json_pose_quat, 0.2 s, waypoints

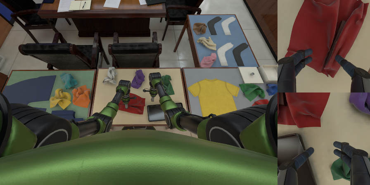R 431 -118 853, 5 0 -100, 100 0 5, 50, tips 0 -34 145, 12 33 147, -12 33 147. L 372 103 827, 0 0 -100, -100 0 0, 59, tips 0 38 145, 12 -37 147, -12 -38 147. Base. Head 0 69. Camera 89 0 1808, 36 0 -93, 0 -100 0
{"right": {"position": [0.431, -0.118, 0.853], "rotation": [0.018, 0.706, 0.707, 0.019], "gripper": 0.050, "thumb": [0.000, -0.034, 0.145], "index": [0.012, 0.033, 0.147], "middle": [-0.012, 0.033, 0.147]}, "left": {"position": [0.372, 0.103, 0.827], "rotation": [0.000, 0.707, -0.707, 0.000], "gripper": 0.059, "thumb": [0.000, 0.038, 0.145], "index": [0.012, -0.037, 0.147], "middle": [-0.012, -0.038, 0.147]}, "base": [0.000, 0.000, 0.000], "head": [0.000, 1.198]}

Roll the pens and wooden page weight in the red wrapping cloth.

{"right": {"position": [0.418, -0.094, 0.848], "rotation": [0.019, 0.708, 0.706, 0.019], "gripper": 0.051}, "left": {"position": [0.415, 0.133, 0.837], "rotation": [0.001, 0.665, -0.747, 0.000], "gripper": 0.046, "thumb": [0.000, 0.032, 0.145], "index": [0.012, -0.031, 0.146], "middle": [-0.012, -0.033, 0.146]}, "base": [0.000, 0.001, 0.000], "head": [0.006, 1.198]}
